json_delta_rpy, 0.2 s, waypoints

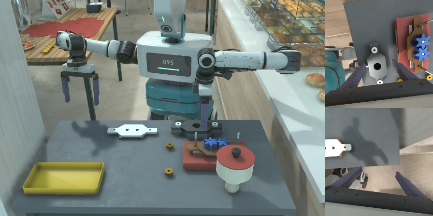R 343 -341 94, 14 1 -99, 8 -100 0, 128. L 318 195 81, 0 0 -100, 96 26 0, 100. Base. Camera 1384 386 788, -81 -27 -52, -31 95 -3

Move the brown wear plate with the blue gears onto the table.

{"right": {"position": {"x": 0.2, "y": 0.1, "z": 0.0}}, "left": {"position": {"x": 36.7, "y": 20.6, "z": 24.4}, "rotation": {"roll": 0.3, "pitch": 0.2, "yaw": 0.0}}, "base": {"forward": -0.1, "left": 0.0, "turn_left": 0.0}}
